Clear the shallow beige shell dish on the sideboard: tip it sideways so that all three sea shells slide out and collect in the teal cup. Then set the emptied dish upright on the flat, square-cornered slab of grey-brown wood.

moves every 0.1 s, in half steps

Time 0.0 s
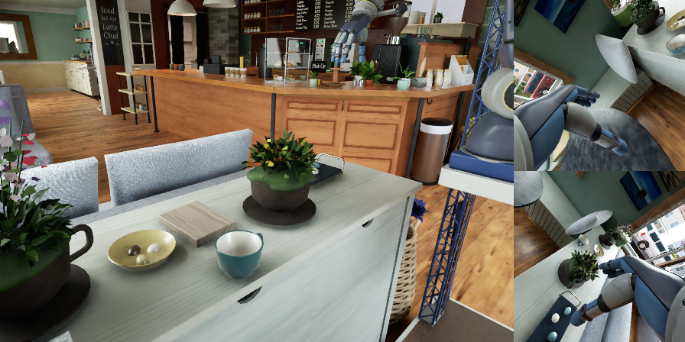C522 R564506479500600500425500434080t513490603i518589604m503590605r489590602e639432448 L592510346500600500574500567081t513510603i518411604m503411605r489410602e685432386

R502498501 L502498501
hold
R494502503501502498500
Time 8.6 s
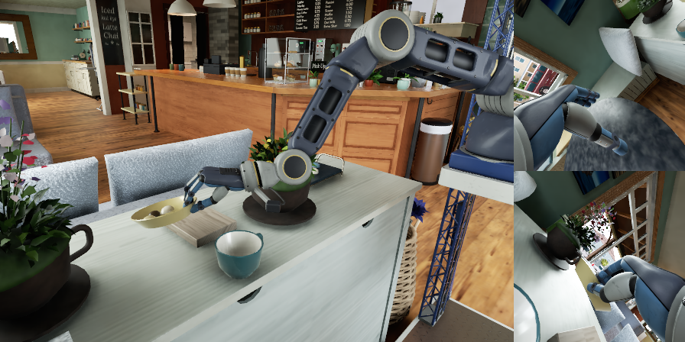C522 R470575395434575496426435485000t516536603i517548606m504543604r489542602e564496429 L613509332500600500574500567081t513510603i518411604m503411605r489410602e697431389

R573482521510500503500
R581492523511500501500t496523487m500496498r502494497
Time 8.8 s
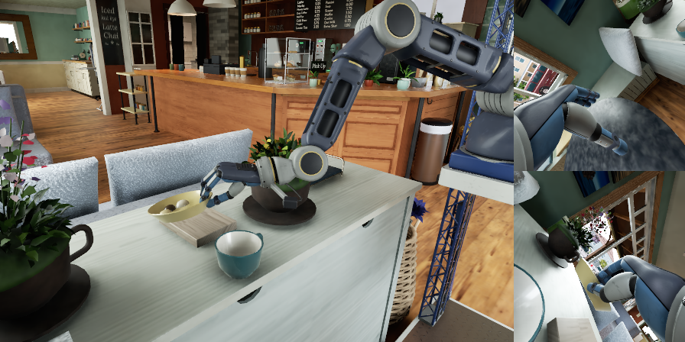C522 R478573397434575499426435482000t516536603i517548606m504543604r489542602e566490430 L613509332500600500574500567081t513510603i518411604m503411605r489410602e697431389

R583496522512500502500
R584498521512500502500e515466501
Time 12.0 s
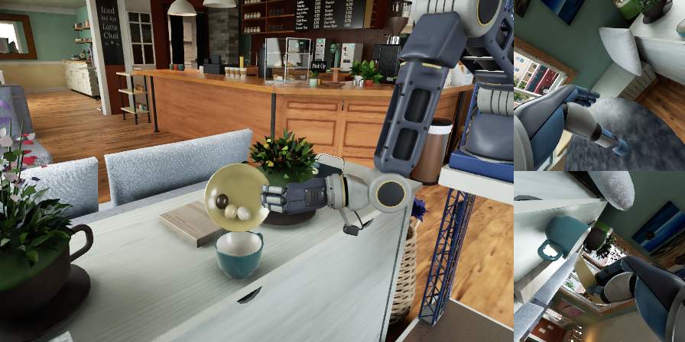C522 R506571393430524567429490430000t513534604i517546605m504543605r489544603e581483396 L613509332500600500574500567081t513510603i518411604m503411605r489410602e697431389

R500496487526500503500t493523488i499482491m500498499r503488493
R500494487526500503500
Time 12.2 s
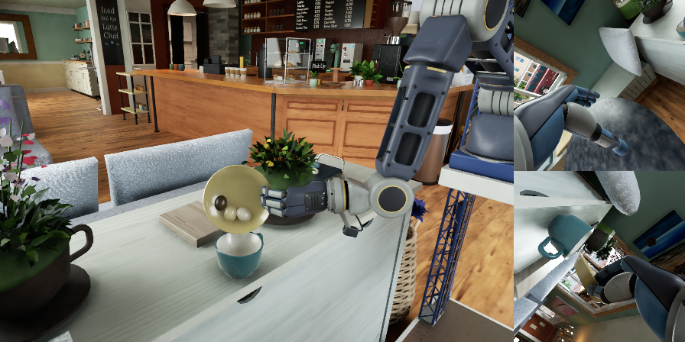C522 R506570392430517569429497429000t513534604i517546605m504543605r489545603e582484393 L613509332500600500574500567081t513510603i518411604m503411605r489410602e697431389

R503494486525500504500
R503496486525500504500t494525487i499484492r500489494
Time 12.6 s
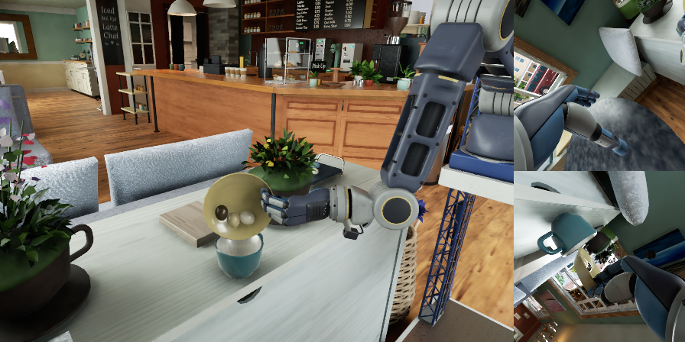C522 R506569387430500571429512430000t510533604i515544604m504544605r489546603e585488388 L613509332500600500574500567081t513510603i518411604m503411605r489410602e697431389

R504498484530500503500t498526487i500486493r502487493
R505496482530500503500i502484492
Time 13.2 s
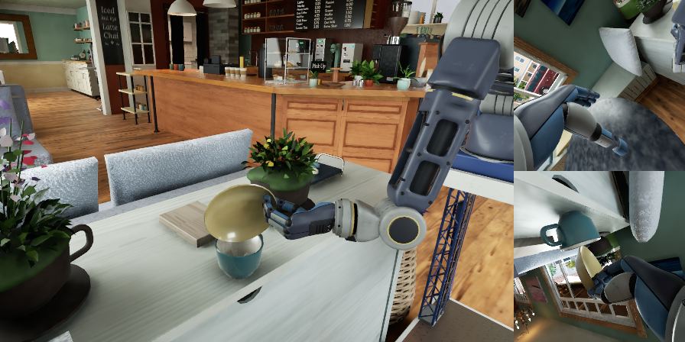C522 R507569382430479568429530436000t510532604i517544604m504544605r490546602e587493381 L613510332500600500574500567081t513510603i518411604m503411605r489410602e697431389

Rt499527487i499487494r501491495
R502498501502500501500
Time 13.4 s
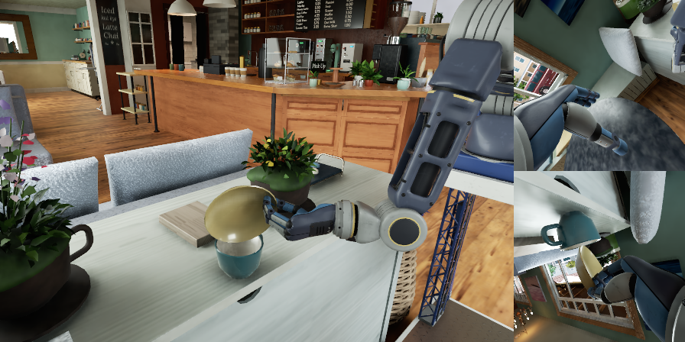C522 R507569382430478568429531437000t510533604i517544604m504544605r491547602e588494381 L613509332500600500574500567081t513510603i518411604m503411605r489410602e697431389

hold
hold
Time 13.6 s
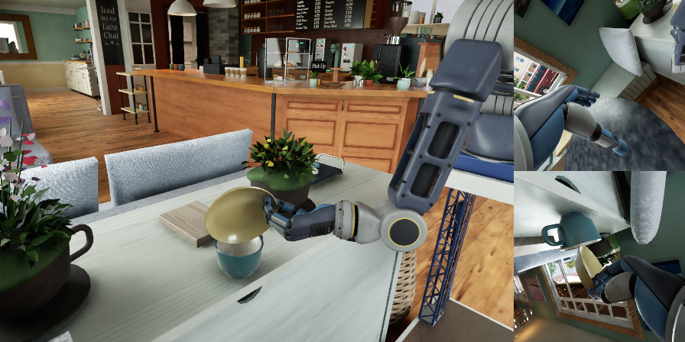C522 R507569382430477568429531437000t510533604i517544604m504544605r491547602e588494381 L613509332500600500574500567081t513510603i518411604m503411605r489410602e697431389

R499494502495500502500t500527487r500491495
R498490504491502504500
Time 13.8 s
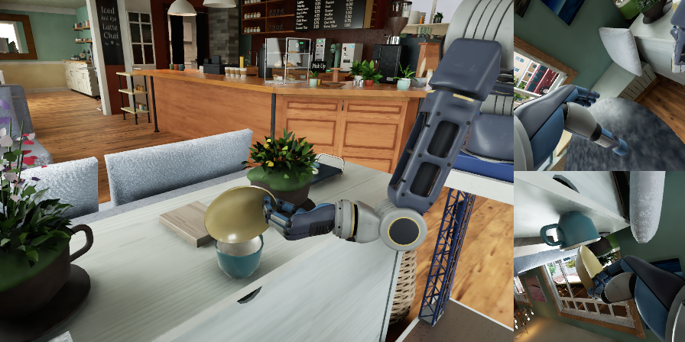C522 R507568382430479568429529436000t510533604i517544604m504544605r491547602e588494381 L613509332500600500574500567081t513510603i518411604m503411605r489410602e697431389

R496486507485504506500
R493480508478506506500
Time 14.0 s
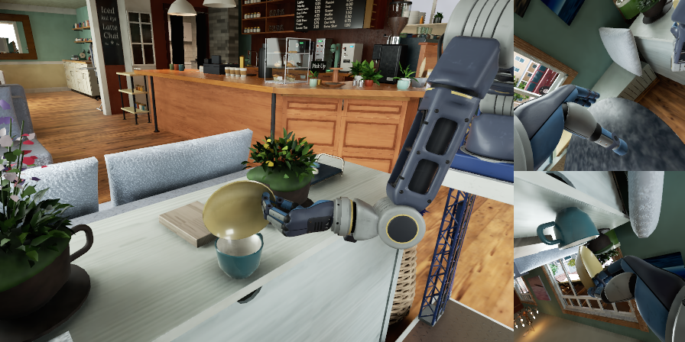C522 R506567383431480570427526436000t510533604i517544604m504544605r490547601e587493381 L613509332500600500574500567081t513510603i518411604m503411605r489410602e697431389

R491478509471506507500t501527486r500492495
R489478512467506510500
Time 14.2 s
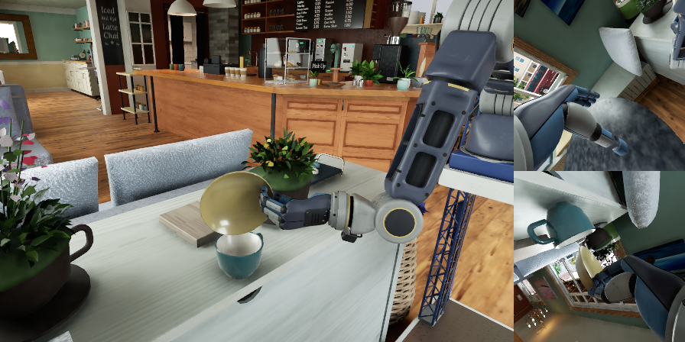C522 R505565384434488574425514436000t510533604i517544604m504544605r490547601e587491383 L613509332500600500574500567081t513510603i518411604m503411605r489410602e697431389

R485482515467508511500
R484488516467508511500
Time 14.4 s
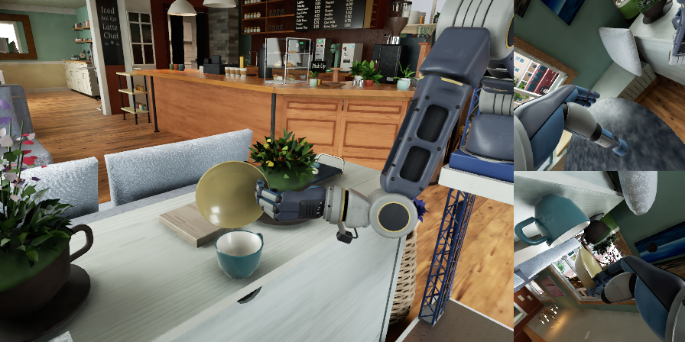C522 R504564385436493577423505437000t510533604i517544605m504544605r489547601e586490385 L613509332500600500574500567081t513510603i518411604m503411605r489410602e697431389

R483494518467508510500t502526486r501493496
R482496520467508510500
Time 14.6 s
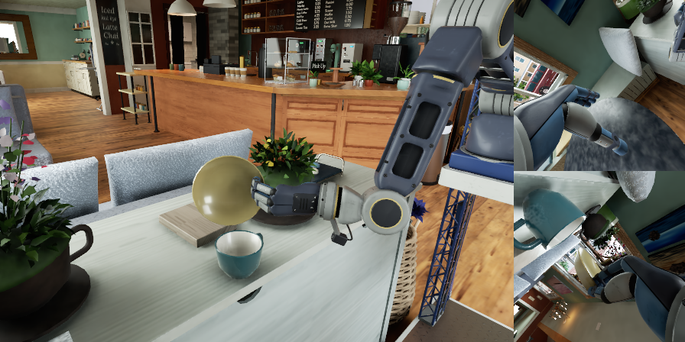C522 R502564387439501579421494439000t511533604i517544605m504544605r489547601e584490387 L613509332500600500574500567081t513510603i518411604m503411605r489410602e697431389

R481498519467508510500
R481500522467508510500
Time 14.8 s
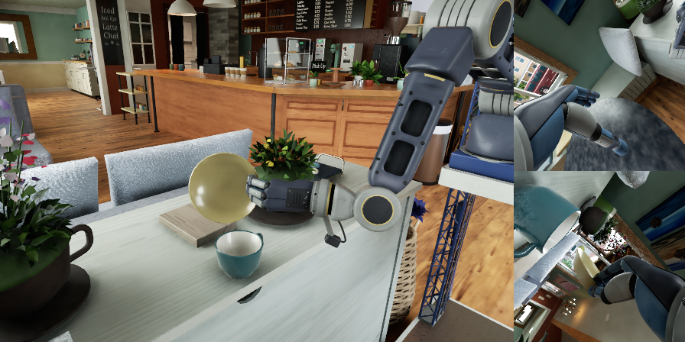C522 R499564390442511581419481444000t511533604i517544605m504544605r489548601e582491389 L613509332500600500574500567081t513510603i518411604m503411605r489410602e697431389

R481500522467506510500
R481498522467506510500
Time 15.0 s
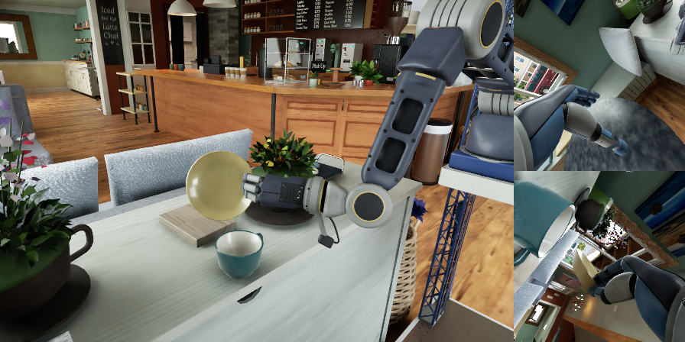C522 R497565392443519580419472449000t511533604i517545605m504544605r489548601e581491391 L613509332500600500574500567081t513510603i518411604m503411605r489410602e697431389

R481498522467508511500e481502526
R481498522467508511500t503525488m500496498r501493496
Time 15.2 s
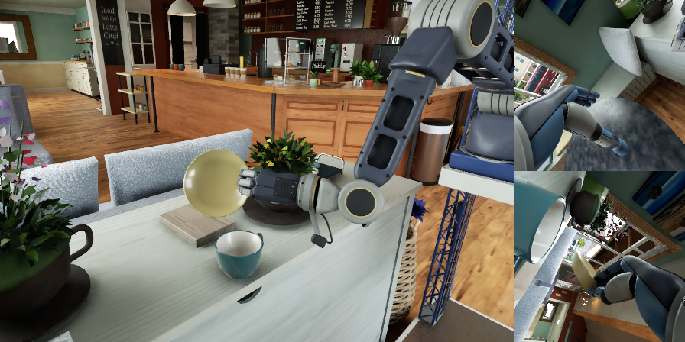C522 R495565395445527579419462456000t511534604i517545605m504544605r489548601e579491394 L613509332500600500574500567081t513510603i518411604m503411605r489410602e697431389

R480498524467508510500
R481498522467508510500
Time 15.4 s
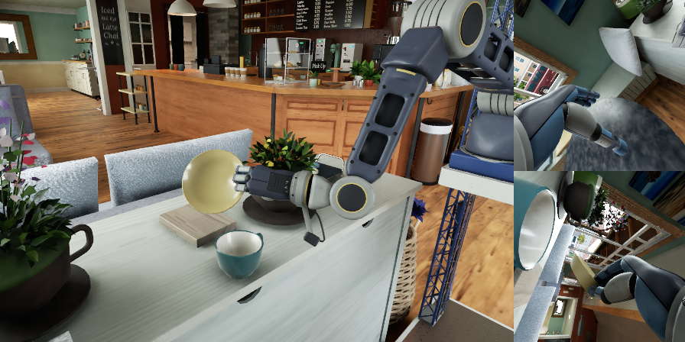C522 R492566397446535577419454464000t511534604i517545605m504544605r490548601e577491396 L613509332500600500574500567081t513510603i518411604m503411605r489410602e697431389

R481498522467508510500
R481500522467506510500
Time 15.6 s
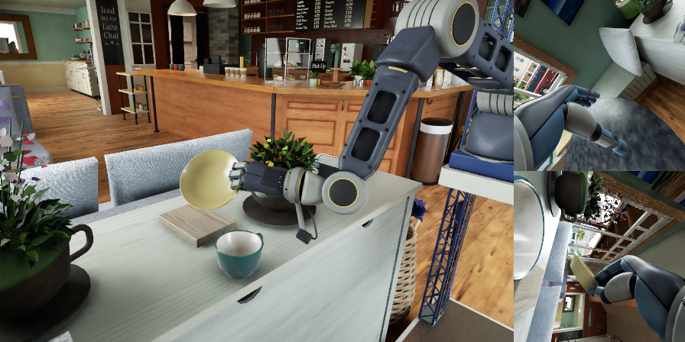C522 R490566399447542574420447473000t511534604i517545605m504544605r490548601e576491399 L613509332500600500574500567081t513510603i518411604m503411605r489410602e697431389

R481500522467506510500
R481498522467508510500
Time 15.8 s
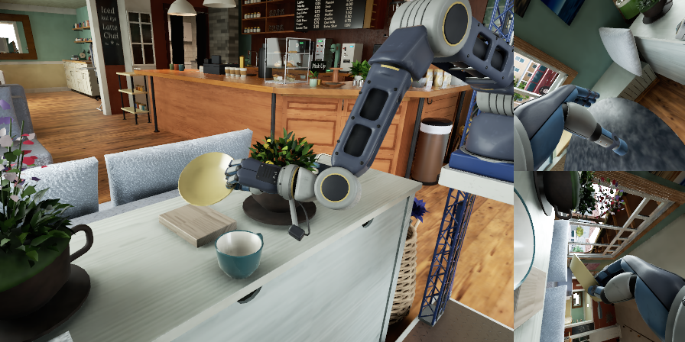C522 R488567402447549569421441482000t512534604i517545605m504544605r490548601e574491401 L613509332500600500574500567081t513510603i518411604m503411605r489410602e697431389

R481498522467508510500i499485493r501494497
R482500524467508510500
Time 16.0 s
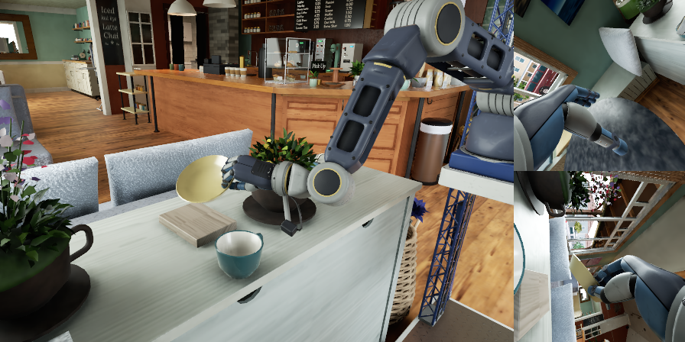C522 R486567404448556564423437493000t513534604i522545605m504544605r490549601e573491404 L613509332500600500574500567081t513510603i518411604m503411605r489410602e697431389

R482506524467508510500i498486493
R480512524467508511500t502526487i494492496
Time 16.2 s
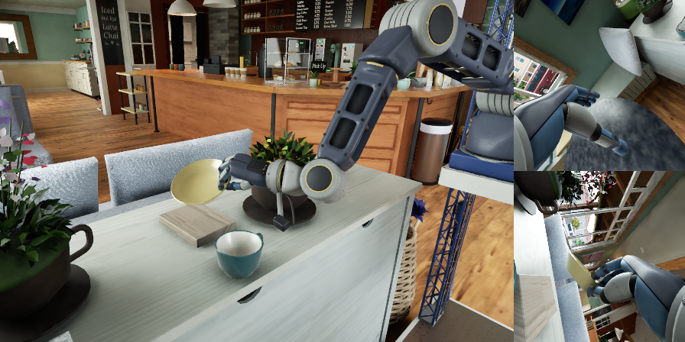C522 R484568406447562558426433503000t512533604i524543604m504544605r491550601e572491407 L613509332500600500574500567081t513510603i518411604m503411605r489410602e697431389

R479522525467508511500
R479532525467506510500
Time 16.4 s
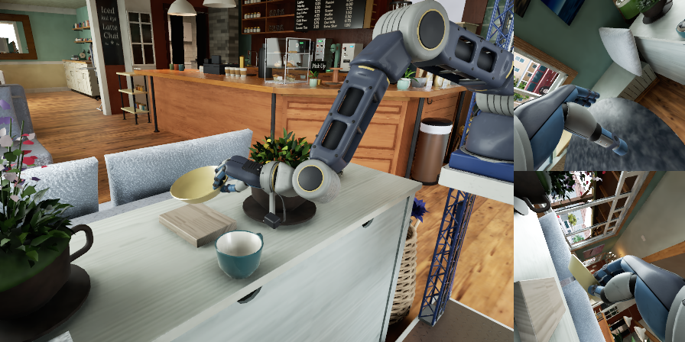C522 R481572409446567552429431514000t512535603i519548606m504545605r491549601e570493409 L613509332500600500574500567081t513510603i518411604m503411605r489410602e697431389

R480540528467506510500t503524488i497484492m500495497
R479540527467508510500t503521489i497480490m500494497e478538532
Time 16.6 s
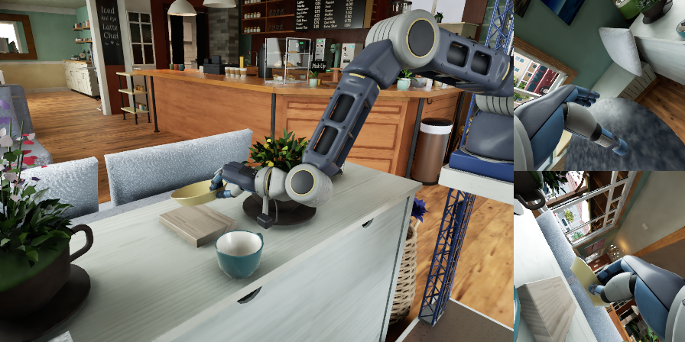C522 R479577412445571544432431525000t512536603i514549606m503545605r491547600e568497412 L613509332500600500574500567081t513510603i518411604m503411605r489410602e697431389

R480542524470508504500i500478490
R484540521473506499500
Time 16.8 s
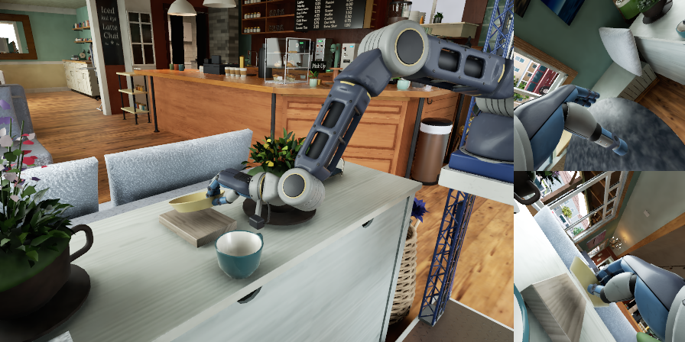C522 R476582414446575538433434535000t514535603i518548606m503544605r491547600e565501416 L613509332500600500574500567081t513510603i518411604m503411605r489410602e697431389

R490536515478504490500t501522489i498481491r500496498
R495534509480502482500
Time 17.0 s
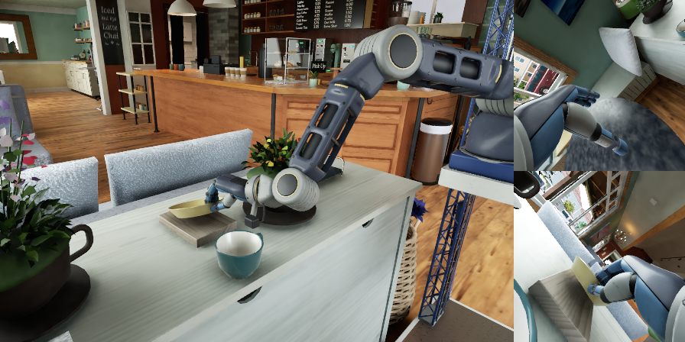C522 R475587415450580532431441541000t514535603i518547606m503544605r491547600e564503419 L613509332500600500574500567081t513510603i518411604m503411605r489410602e697431389

R498528504484500482500
R499524502489500483500
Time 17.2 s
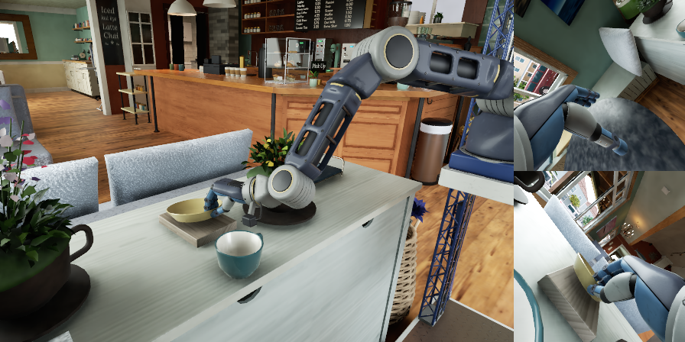C522 R475590415455585527427448544000t513534604i519546605m503544605r491546599e564504421 L613509332500600500574500567081t513510603i518411604m503411605r489410602e697431389

R499520502491500486500t501524488i497484492m500496498r500498499
R501514503493498492500
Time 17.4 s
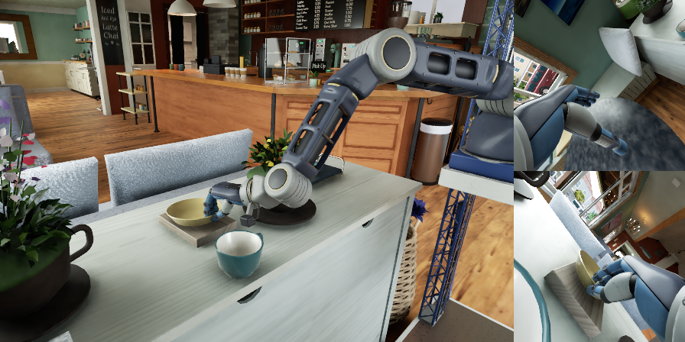C522 R475592415459588525425453546000t513534604i520545605m503543605r491546599e563504422 L613509332500600500574500567081t513510603i518411604m503411605r489410602e697431389

R501508503496498495500
R502502501499500497500t500519491i497489495m501499499r499500500
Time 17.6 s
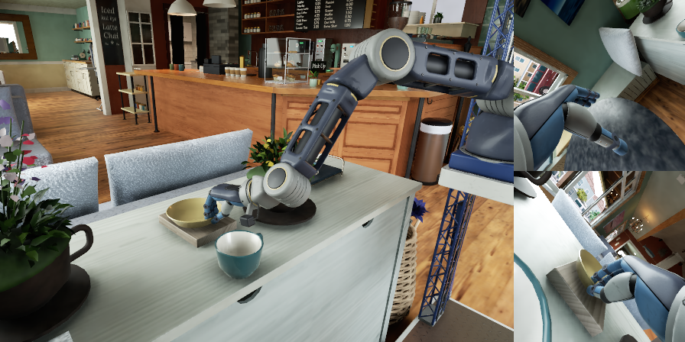C522 R475593416461589523424454546000t513533604i519545605m503543605r490546599e563505423 L613509332500600500574500567081t513510603i518411604m503411605r489410602e697431389

R502500501t500518492i497490496r499500501
hold
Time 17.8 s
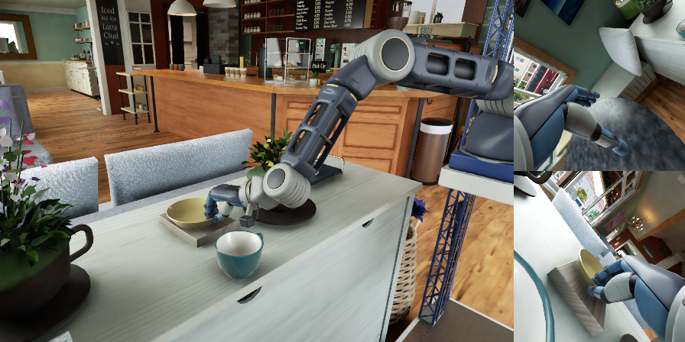C522 R475594416461589524424454546000t512533604i517546605m504544605r490547600e563505423 L613509332500600500574500567081t513510603i518411604m503411605r489410602e697431389

Ri499489495m500498499
R502496501498500499500
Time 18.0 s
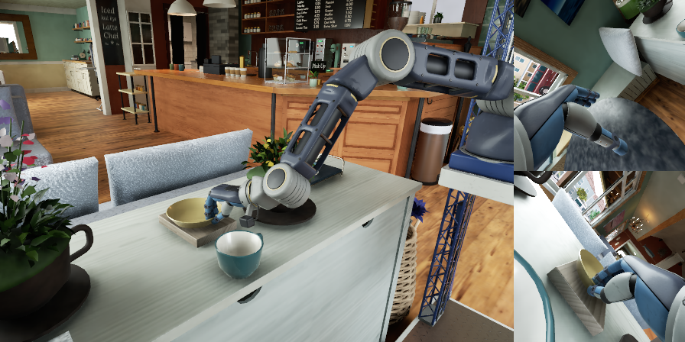C522 R475594416461589524424454546000t512533604i516546605m504544605r489547600e563505423 L613509332500600500574500567081t513510603i518411604m503411605r489410602e697431389

hold
R502498501500500500500t501514495i501491496
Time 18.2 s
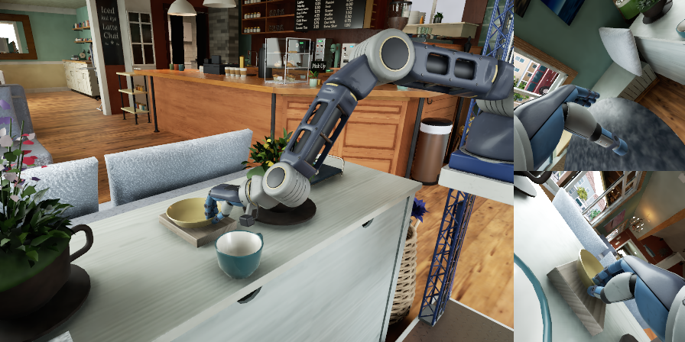C522 R475594416461589523424455546000t512533604i516546605m503544605r489547600e563505423 L613509332500600500574500567081t513510603i518411604m503411605r489410602e697431389

Rt501505499i500497499m500499500r500499500
Rt500499500i500501500m500501500r500501500
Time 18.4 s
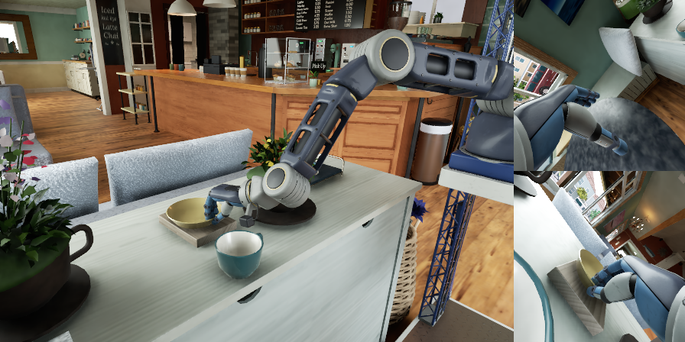C522 R475594416461589524424455546001t512532605i517546605m503544605r489547600e563505423 L613509332500600500574500567081t513510603i518411604m503411605r489410602e697431389

Rt500498499i500504500m500504500r500504500
Rt500496499i499505500m500506500r500504500
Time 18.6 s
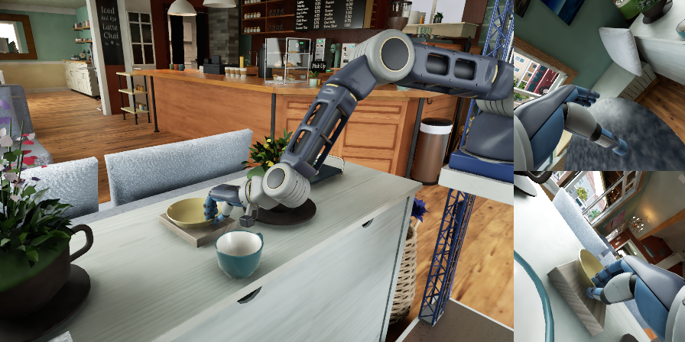C522 R475594416461589524424455546003t512531605i517547605m503546605r489548600e563505423 L613509332500600500574500567081t513510603i518411604m503411605r489410602e697431389

Rt500491499i500510500m500510500r500509501
Ri500507500r500506501
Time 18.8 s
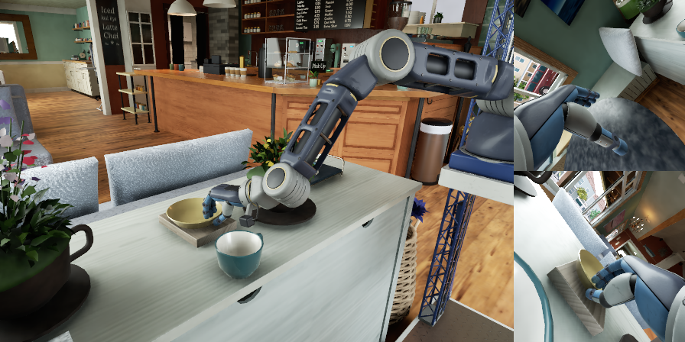C522 R475594416461589524424455546011t512528604i516551605m503551605r489552601e563505423 L613509332500600500574500567081t513510603i518411604m503411605r489410602e697431389

Rt500495501i501504501
Rm500502501r500501501
hold
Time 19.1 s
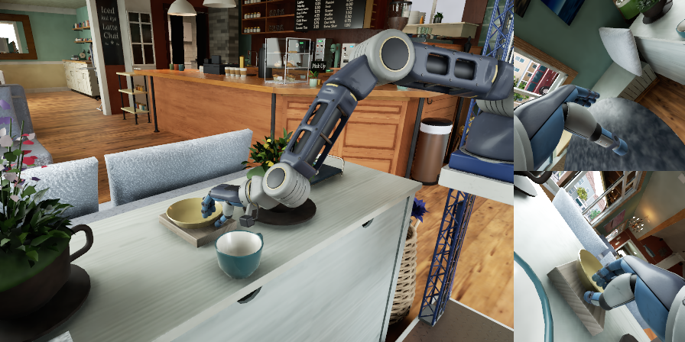C522 R475594416461589524424455546021t512522605i517556606m503556605r489556602e563505423 L613509332500600500574500567081t513510603i518411604m503411605r489410602e697431389

Rt501500500
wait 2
R503494499t500489500i500511500m500511500r500510500
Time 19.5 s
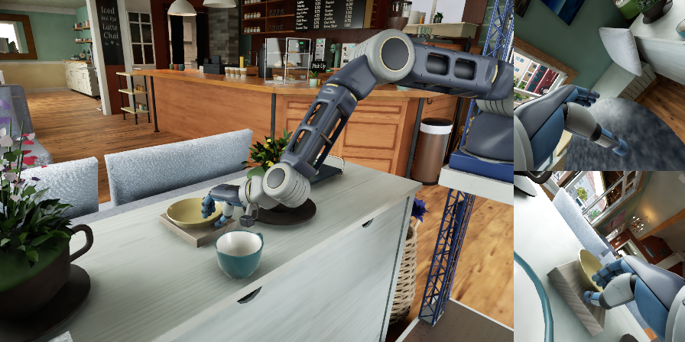C522 R475594416461589524424455546021t513522605i517556606m503556606r489557602e563505423 L613509332500600500574500567081t513510603i518411604m503411605r489410602e697431389

R504490500t500478500i500523500m500521500r500521500
R505484498t500471499i500530498m500528500r500525501
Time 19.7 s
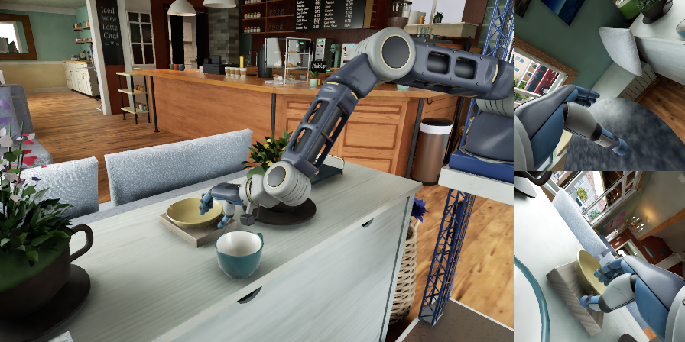C522 R475592415461589524424455546050t513508605i517572606m503571606r489571603e563504423 L613509332500600500574500567081t513510603i518411604m503411605r489410602e697431389

R508480498t500477498i500522498m500521500r500520500
R512472495t500486498m500514499r500512499
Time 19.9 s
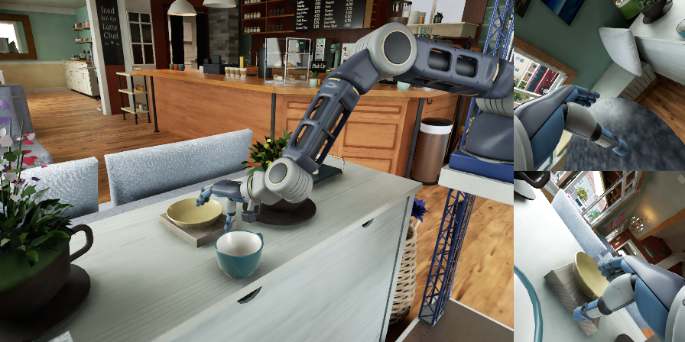C522 R476590415461589524424455546080t513493604i517587605m503585606r489584603e564502423 L613509332500600500574500567081t513510603i518411604m503411605r489410602e697431389

R512464495i500504499r500508499
R513452493
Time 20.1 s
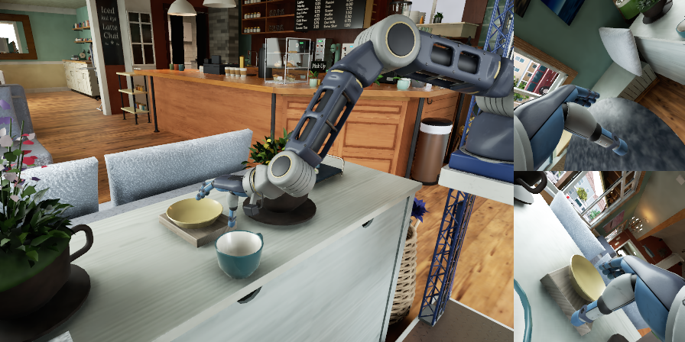C522 R477586414461589524424455546080t512490603i517588604m503589605r489588602e564499423 L613509332500600500574500567081t513510603i518411604m503411605r489410602e697431389

R513440493
R515428492
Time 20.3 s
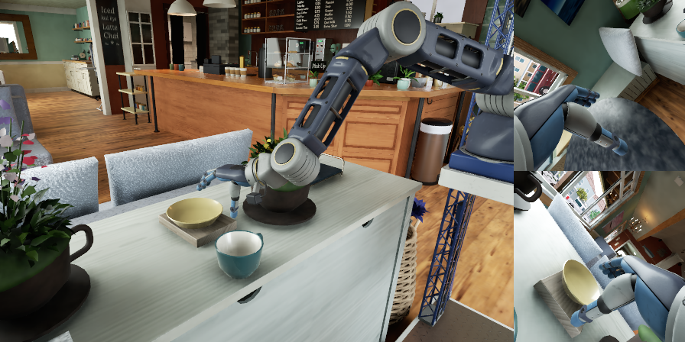C522 R479579413461589524424455546080t512489603i517589604m503589605r489590602e566493423 L613509332500600500574500567081t513510603i518411604m503411605r489410602e697431389

R515424492e519442510
R515428494e518450512
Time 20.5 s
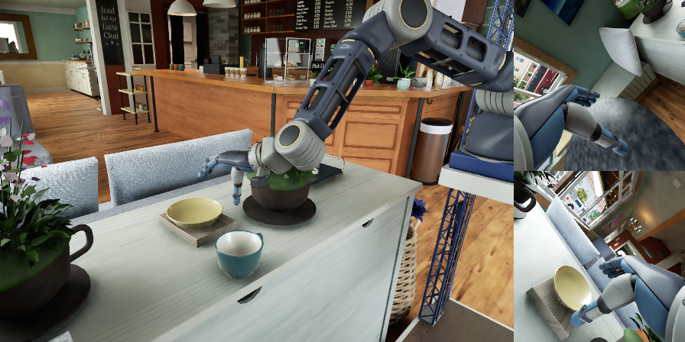C522 R480571412461589523424455546080t513489603i517589604m503589605r489590602e568486424 L613509332500600500574500567081t513510603i518411604m503411605r489410602e697431389

R511438497
R508456498
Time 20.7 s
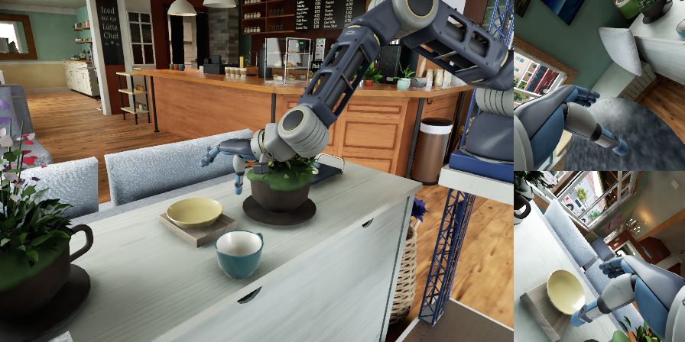C522 R481564412461589523424455546080t513489603i517589604m503589605r489590602e571482425 L613510332500600500574500567081t513510603i518411604m503411605r489410602e697431389

R505472498
R504486500
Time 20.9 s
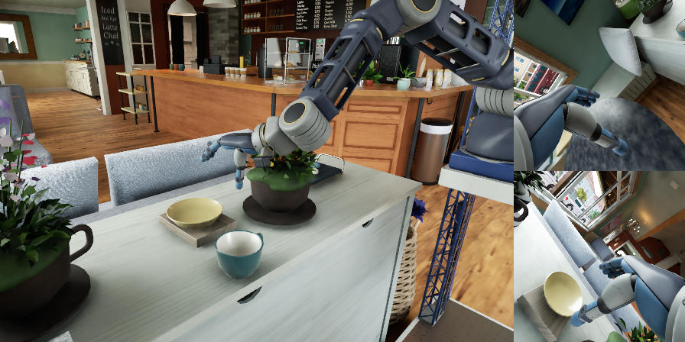C522 R481562411461589524424455546080t513489603i517589604m503589605r489590602e572479425 L613509332500600500574500567081t513510603i518411604m503411605r489410602e697431389

hold
hold
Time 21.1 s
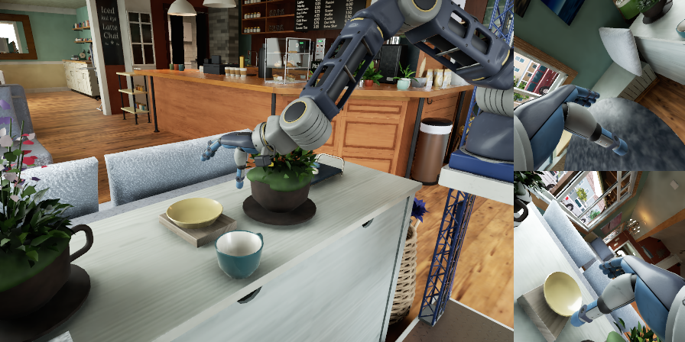C522 R482562411461589524424455546080t513489603i517589604m503589605r489590602e572479425 L613509332500600500574500567081t513510603i518411604m503411605r489410602e697431389

hold
hold
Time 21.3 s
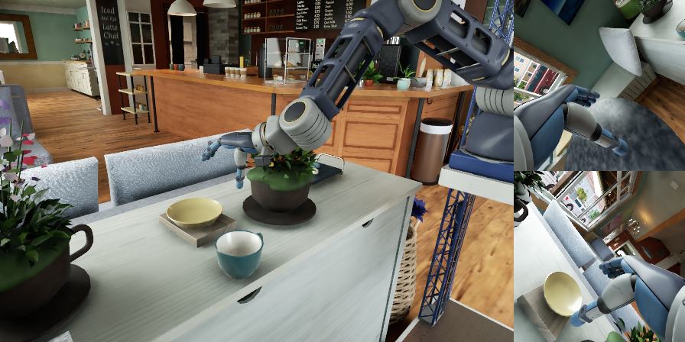C522 R482562411461589524424455546080t513489603i517589604m503589605r489590602e572479425 L613509332500600500574500567081t513510603i518411604m503411605r489410602e697431389

hold
hold
